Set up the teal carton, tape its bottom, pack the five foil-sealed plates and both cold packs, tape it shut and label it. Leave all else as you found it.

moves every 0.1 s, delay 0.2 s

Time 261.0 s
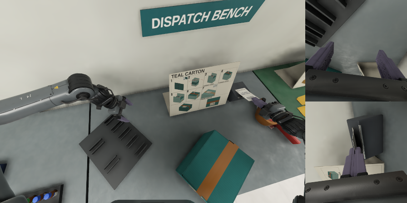C565 R659645322479537591508593464000e631615198 L465646300540591493512502599094e377566263 E500564

R501475501 L491477468484497521500e528464520
R501476500 L483476466483495522500e527452514
R499479499 L478480463482493521500e527454509
R499482499 L480487463482493518500e524463506
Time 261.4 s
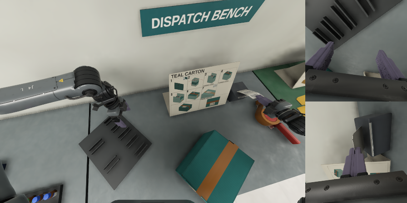C565 R659635323479537591508593464000e633612197 L461637287516595474504525597094e387551270 E500564

R500489500 L488494477488496511500e516479504
L496498492
hold
R500500500
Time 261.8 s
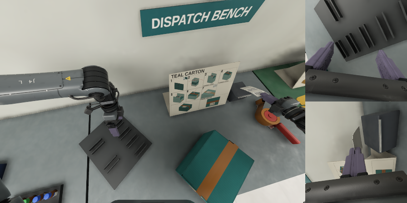C565 R659630322479537591508593464000e633611197 L455634277502591459492541591094e394542272 E500564

L500500500
B499501496
B497504489
B494506480
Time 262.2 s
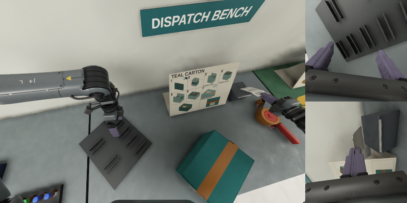C565 R659630323479537591508593464000e634611197 L455634278501591459492541591094e394542272 E500564

B492509473
R500500499 B490511466
B489514458
B487516451
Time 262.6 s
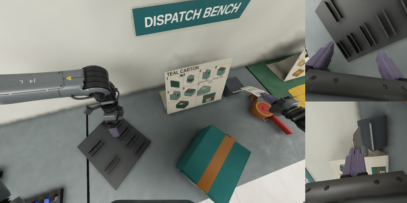C565 R659630322479537591508593464000e633611197 L455634277501591459492541591094e394542272 E500564

B485518446
B484520440
B483522435
B482524431
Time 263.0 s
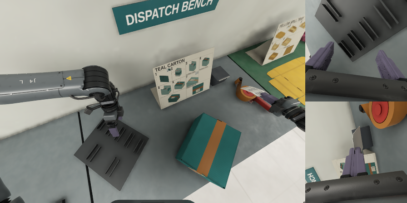C565 R659630322479537591508593464000e634611201 L455634277501591459492541591094e393542270 E500564

B481525427
B480526424
B479527421
B479527419
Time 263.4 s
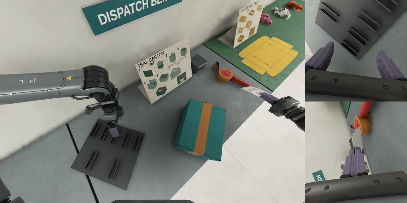C565 R659630322479537591508593464000e635611202 L455634277501591459492541591094e393542270 E500564

B479527419
B479527419
B480527420
B480527422
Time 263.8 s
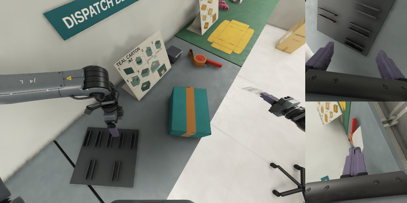C565 R659630322479537591508593464000e635611202 L455634277501591459492541591094e393542270 E500564

B480526424
B481525427
B482523431
B483522435
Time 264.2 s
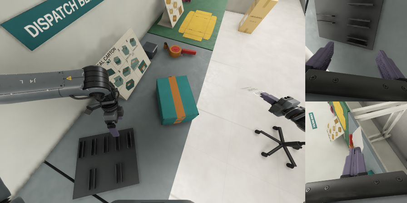C565 R659630322479537591508593464000e633611197 L455634277501591459492541591094e394542272 E500564

B484520441
B486518446
B487516452
B489513459
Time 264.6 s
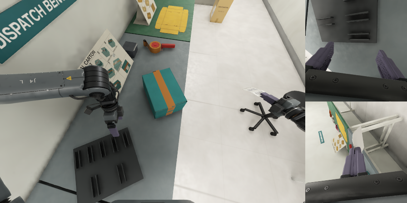C565 R659630322479537591508593464000e634611200 L455634277501591459492541591094e393542271 E500564

B491511467
B493509474
B495506481
B497503489
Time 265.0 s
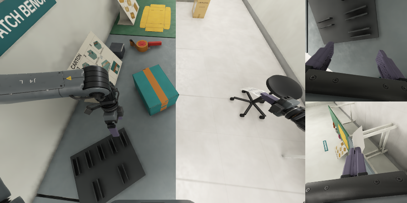C565 R659630322479537591508593464000e634611198 L455634277501591459492541591094e394542272 E500564

hold
hold
hold
hold
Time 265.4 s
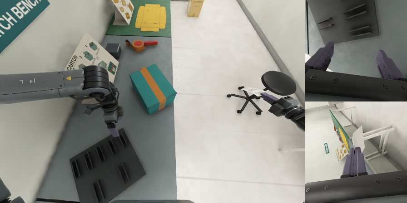C565 R659630322479537591508593464000e633611197 L455634277501591459492541591094e394542272 E500564

hold
R474497505498499499500 L507498513503497497497e502491498
R447494510497497498500 L513495526506495495500e504489498
R436494511497497498500 L513493531507494495500e501496499
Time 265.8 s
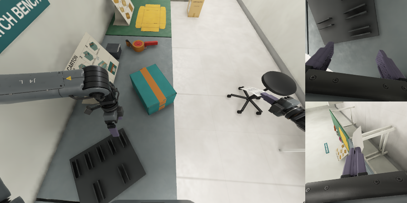C565 R652629324478539590510592462000e633612197 L457633281505592462491539592094e394540272 E500564

R438494510497497498500 L514494530507494494500e498500499
R440492510497496498500 L515494528507494494497e497501499
R440491511497497499500 L514494528507493494500e497502499
R439491511497497499500 L513495529507494494497e499502500
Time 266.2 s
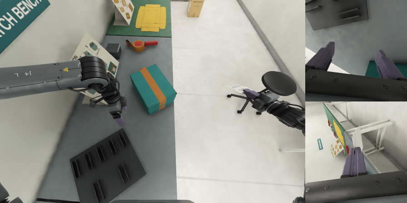C565 R624626329475544586514590459000e630616198 L464630294516595473485530594088e395539272 E500564

R439492511497497499500 L513494528507494494500
R440491511497497499500 L514494527507494494497
R440490511497497499500 L513494527507494495500
R440491512497497499500 L513494527507495495497
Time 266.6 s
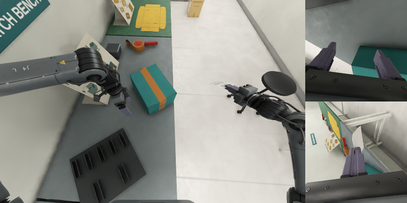C565 R600623334473548584517588455000e631615207 L469628305526595483479523595082e394540272 E500564

R440491512497497499500e489503544 L513494527507495494500
R440491512496497499500e482506549 L512495526507494494497
R439491512496498499500e477505552 L512494526506494495500
R440492513496497499500e471503554 L513494528506494495497
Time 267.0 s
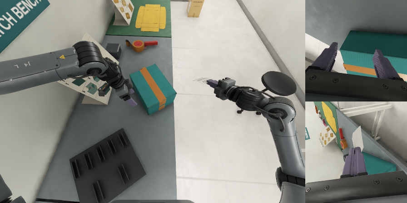C565 R570618340471553579520585451000e627616226 L476625318535593497472514595076e395542273 E500564

R440493513495497499500 L513494528507494494500
R439493513495497498500e465492554 L513493528508494494497
R439494513495496498500e472476552 L513492529507494494500
R440495513494496498500e477463550 L514493529507494494497
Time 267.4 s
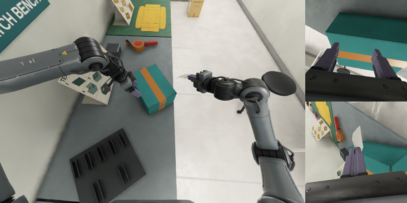C565 R543615346468559574525581446000e613615250 L482623331543590509464507593070e396545274 E500564

R442496514493497498500e472461548 L514493529507494494500
R441497514493497498500e465462544 L513492530508494494497
R443498512493496497500e462463538 L512493528507494494500
R466499507e477475521 L508496517504496496497
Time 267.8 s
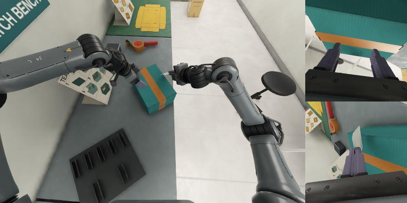C565 R516614353467568566530574440000e600599271 L488619344549584523456501590064e399547277 E500564

R490499502 L503499506
R501501498 L501501499501500500497
hold
L499499500500500500497
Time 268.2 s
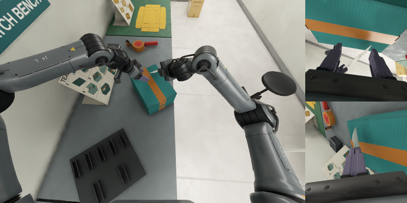C565 R511614354467570564532572438000e594593277 L489619347551582526454500589058e400548278 E500564

hold
L500500500500500500497
hold
R500500501 L500500500500500500497
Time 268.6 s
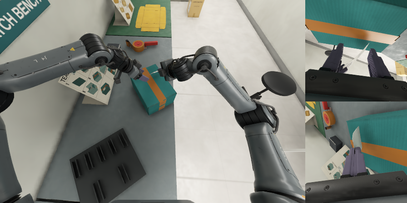C565 R511614354467569564532572438000e594593277 L489619347551582526454500589052e400548277 E500564

hold
L500500500500500500497
hold
L500501499500500500497
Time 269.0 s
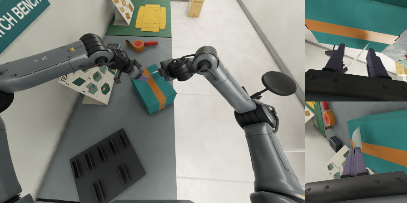C565 R511614354467569564532572438000e594593277 L489619347551582526454500589046e400548277 E500564

hold
L500500500500500500497
hold
L500499500500500500497
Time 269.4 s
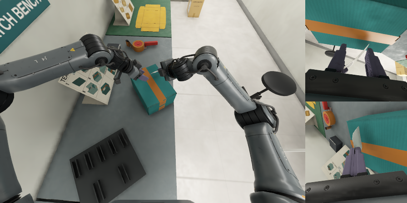C565 R511614354467569564532572438000e594593277 L489619347551582526454500589040e400548277 E500564

L500500500
L500500500500500500497
hold
L500500500500500500497
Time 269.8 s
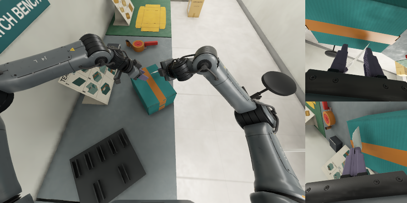C565 R511614354467569564532572438000e594593277 L489619347551582526454500589034e400548277 E500564

hold
L500500500500500500497
hold
L500500500500500500497
